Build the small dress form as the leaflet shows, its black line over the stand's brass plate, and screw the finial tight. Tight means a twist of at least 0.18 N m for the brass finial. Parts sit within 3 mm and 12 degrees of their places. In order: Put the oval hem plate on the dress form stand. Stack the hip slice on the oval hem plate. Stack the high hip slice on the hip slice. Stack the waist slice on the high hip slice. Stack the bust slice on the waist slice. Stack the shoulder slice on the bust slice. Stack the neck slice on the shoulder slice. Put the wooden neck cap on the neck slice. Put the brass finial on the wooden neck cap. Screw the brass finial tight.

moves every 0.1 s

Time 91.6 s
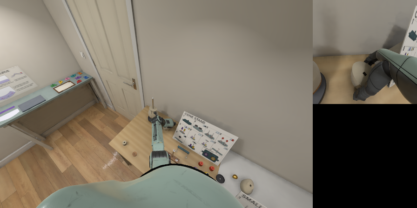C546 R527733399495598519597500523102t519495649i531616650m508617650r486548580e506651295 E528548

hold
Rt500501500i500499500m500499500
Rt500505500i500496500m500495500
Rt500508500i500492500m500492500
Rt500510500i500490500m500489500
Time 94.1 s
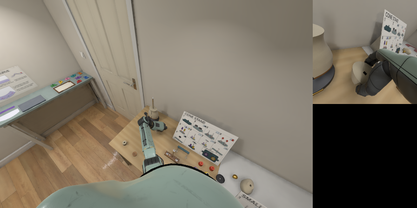C546 R505726385501598522600499501071t519512649i530602650m509601650r486551568e497654287 E528548

R466508480499509501500t501506500
R475514485499507501500t501508500i500495500m499496500
R486517492499504501500
R495515497t500506500i500496500m500497500
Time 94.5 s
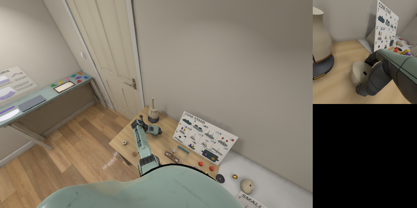C546 R496732380502598521600500492070t520512649i530602650m508600650r486551569e493653288 E528548

R499508499t500502500i500499500m500499500
Rt500499500i500501500m501501500
R500500499500500500500
Rt500499500i500501500m500502500
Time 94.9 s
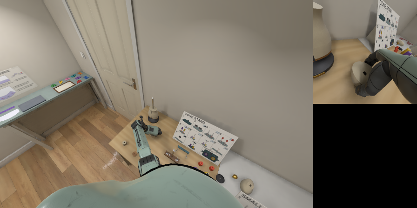C546 R495734380502598521600500492073t520510649i531603650m509602650r486551569e492653289 E528548

Rt500499500i500502500
Rt500497500i500504500m500504500
Rt500492500i500507500m500507500r500499503
R500500500t500492500i500508500m500508500r500499506
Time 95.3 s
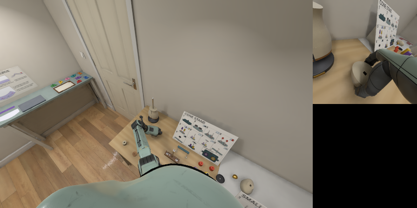C546 R495734380502598521600500492084t519505649i531609650m509607650r486551570e492653289 E528548

Ri500504500r500499506
Rr500499506
Rr500498505
R500498500
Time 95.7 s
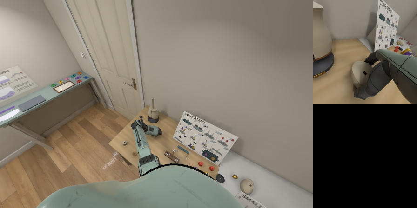C546 R495734380502598521600500492091t519501649i531611650m508611650r486549578e492653289 E528548

R500489498r500499503
R500479495
R499468493r500500501
R499464492
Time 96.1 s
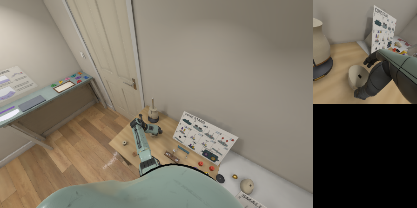C546 R495723378502598521600500493091t519501649i531611650m508611650r486548580e493655285 E528548

R500476495
hold
hold
hold
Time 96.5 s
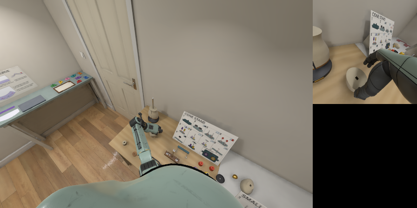C546 R495719377502598521600500493091t519501649i531611650m508611650r486548580e494656283 E528548

R502500501501494500500t500498500i500502500m500503500
R504500502502488500500
R505500501502485501500t500495500i500505500m500505500
R505500503502483501500t500498500i500502500m500502500
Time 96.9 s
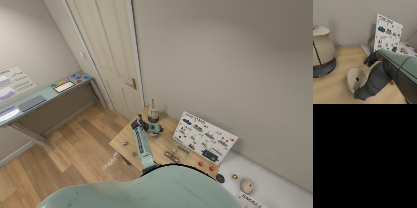C546 R496719378497597522599501511099t519497649i531615650m508615650r486548580e497658278 E528548

R505501503502482501500t500496500i500504500m500504500
R505501502503482501500
R505501502503482501500
R505501502503483501500
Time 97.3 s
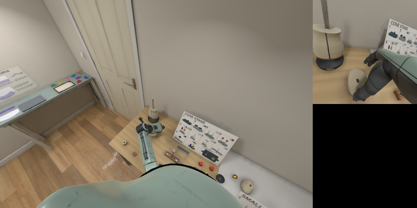C546 R498719379489597524593501538105t519494649i531618650m508618650r486548580e501661269 E528548

R504501502502483502500
R504501502502482502500
R504500503503482502500
R504500502503483502500
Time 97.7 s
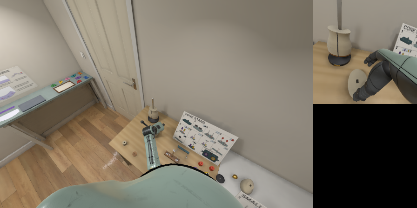C546 R499719380480596522579502562105t519494649i531618650m508618650r486548580e505662262 E528548

R503501501502483502500
R502500501502482502500
R503501501502482502500
R503501502502483502500
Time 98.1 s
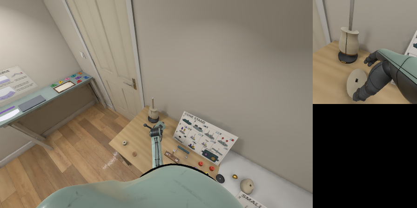C546 R500720381472594518559502581105t519494649i531618650m508618650r486548580e507663258 E528548

R502500502502483503500
R501500501502483503500
R502501501502482502500
R502501502501482502500
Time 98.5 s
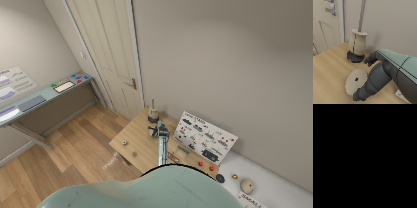C546 R500720381465593511535502594105t519494649i531618650m508618650r486548580e508663258 E528548

R502500503501483503500
R502501502501483503500
R502501502501482503500
R502501503501482503500
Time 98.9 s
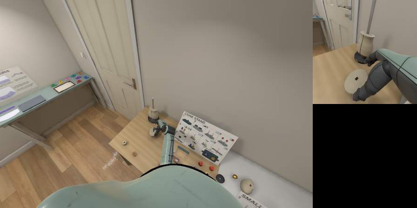C546 R501720382459591502508501600105t519494649i531618650m508618650r486548580e511662264 E528548

R502501503500483503500
R502501503500483503500
R503501503500482503500
R503502503500482502500
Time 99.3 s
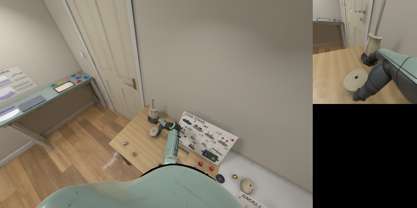C546 R502721383456589491481501598105t519494649i531618650m508618650r486548580e515659275 E528548

R503501503500483503500
R503501503499484503500
R503501504499485502500
R502501503500488502500
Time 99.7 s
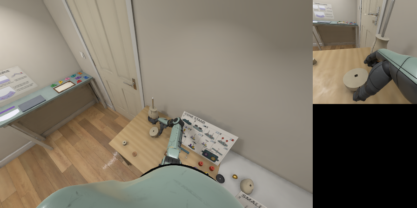C546 R502721383456588481460500592105t519494649i531618650m508618650r486548580e520654288 E528548

R501500501500494501500
hold
hold
R500500500500500500500
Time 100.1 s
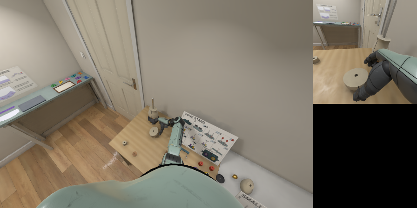C546 R503721384456587478455500590105t519494649i531618650m508618650r486548580e521652291 E528548

hold
hold
R493515497
R485528493
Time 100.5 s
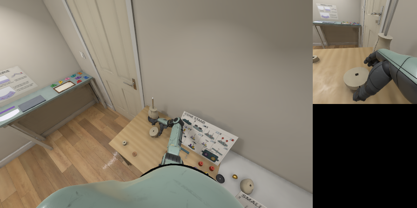C546 R501726383456587478455500589105t519494649i531618650m508618650r486548580e521652291 E528548

R484529492
R488523494500500500500
R494513497
hold
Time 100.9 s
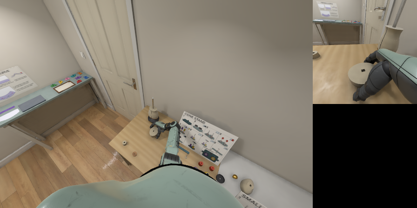C546 R497734381456587478455500589105t519494649i531618650m508618650r486548580e520652292 E528548

hold
Rt500502500i500499500m500499500
Rt500505500i500496500m500496500
Rt500508500i500492500m500492500
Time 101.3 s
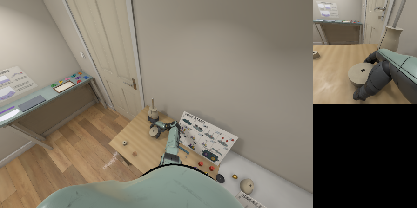C546 R497734381456587478455500589099t519497649i531615650m508616650r486548580e520652292 E528548

Rt500510500i500490500m500490500
Rt500511500i500490500m500489500
Rt500501500i500501500m500500499
Rt500504500i500499500m500499499r500500499
Rt500508500i500498500m500497499r500500496
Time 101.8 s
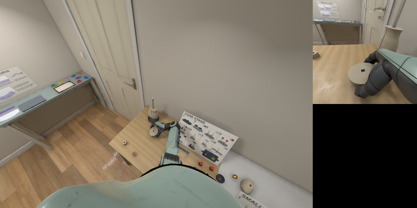C546 R497734381456587478455500589083t520506649i531608650m508608650r486548580e520652292 E528548

R500499500t500512500i500494500m500494500
R500494500m500494500r500500496
R500487500t501510500i500494500m500492500r500500497
R500477500t501510500m500492500r500500497
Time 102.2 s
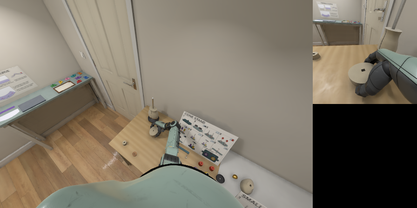C546 R497731380456587478455500589077t519510649i531604650m508607650r487548575e519653290 E528548

R500472500t501511500r500501497
R500481500m500493500r500501497
Rt500512499m500493499r500501497
R500499500
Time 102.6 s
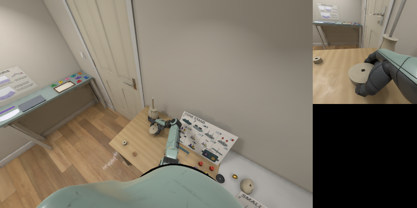C546 R497723381456587478455500589074t520511649i531603650m508605650r486549571e518655287 E528548

Ri500496500r500501497
hold
R500497500t500508500r500501498
R500482502500502500500t500507500i500497500r500502499
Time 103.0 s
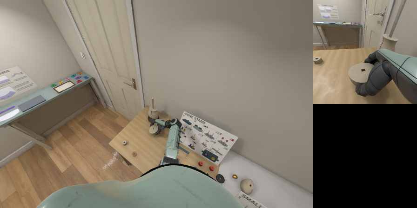C546 R497723381456587478455500589072t520511649i531602650m508605650r486550568e518655287 E528548

R500466504500506500500t500506500i500498500m500495500
R501460507500511500500t500506500i500499500
R500460510499515500500m500496500
R500464512499517500500
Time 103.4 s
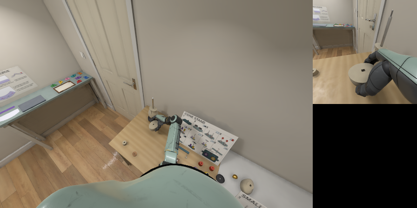C546 R497707384454587485470500595073t520511649i531602650m509604650r486552568e516657282 E528548

R500470512500518500500
R500474512500518501500t500508500i500497500m500494500
R500474512500518501500
R500473511500518500500
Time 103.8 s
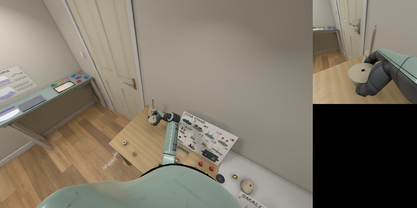C546 R497695389451587497494501600073t520511649i531602650m509604650r486552568e514659277 E528548

R500472511501518500500
R499470512501518500500
R499469512500518500500
R499468512500518500500
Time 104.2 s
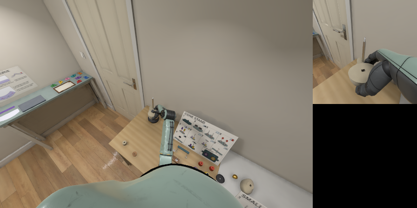C546 R497681396452587512525500597073t520511649i531601650m509604650r486552568e511659277 E528548

R499467511500518499500t500507500
R498467511501518499500r500499500
R497468512501518500500
R497469514500518500500
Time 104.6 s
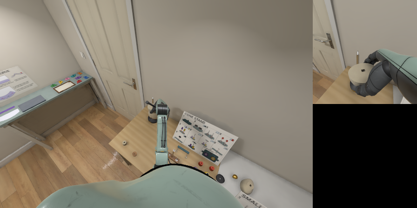C546 R496667401458587526551499586073t520510649i531601650m509604650r486551568e508657281 E528548

R497469515500518499500
R496472517500517499500
R496475519500517499500
R495477520500518499500
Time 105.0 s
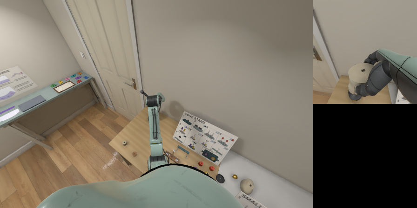C546 R495654409467587537573498569073t520510649i531601650m509604650r486551568e503653292 E528548

R495479521500518500500
R495483523500518500500
R495487523500517499500
R495496520501514499500
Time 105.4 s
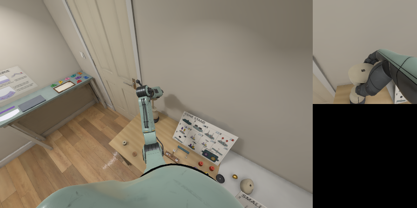C546 R494647419479587544589498546073t520510649i531601650m509604650r486551568e496644305 E528548

R496504515501511499500
R498505508
R499501502500501500500
hold
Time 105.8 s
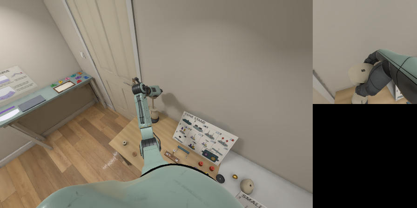C546 R493648424484587547593497537073t520510649i531601650m509604650r486551568e493641308 E528548

R501499499500500500500
hold
R500503500
R501506500499501500500
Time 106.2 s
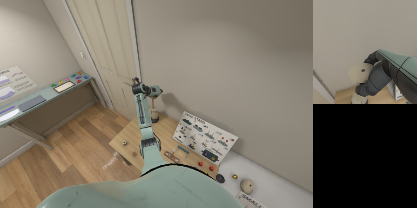C546 R493648424484587547593497537073t520510649i531601650m509604650r486551568e493641308 E528548

R501508500
R500510500
R500512499
R500513499
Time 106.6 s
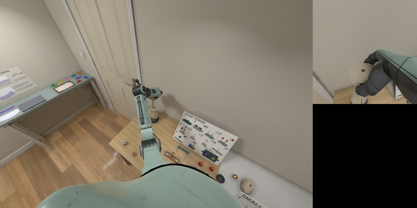C546 R493653424484587546593498536073t520510649i531601650m509603650r486551568e493642307 E528548

R500512500
R500510500
hold
R501501500
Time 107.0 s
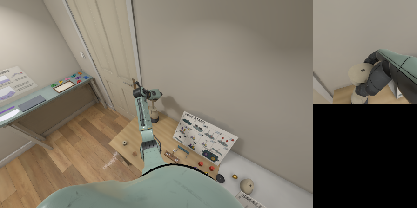C546 R493657424484587546593498536073t520510649i531601650m509603650r486551568e494643306 E528548

hold
hold
R500512500
R500526500501500499500
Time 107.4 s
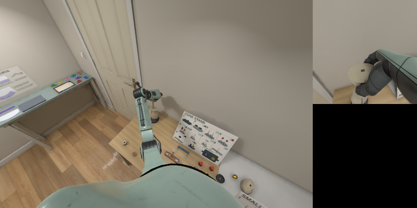C546 R493659424484587546593498536072t520510649i531601650m509603650r486551568e494644305 E528548

R501536500
R501540500501500500500t501507500i500499500m500496499r500500501
R501541500
R501538500501501500500
